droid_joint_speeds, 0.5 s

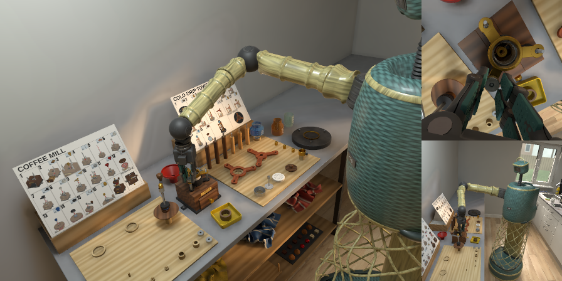R joints 101 45 67 101 -85 -75 153, 763 -218 170, 0 -1 -100, -98 17 0, 23. Torso joints 718. Base. Camera 585 813 968, 6 -85 -52, -99 0 -11

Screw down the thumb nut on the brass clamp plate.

[-0.01, 0.01, 0.02, 0.00, 0.00, -0.01, -0.58, 0.66, -0.001, 0.000, 0.000, 0.000]
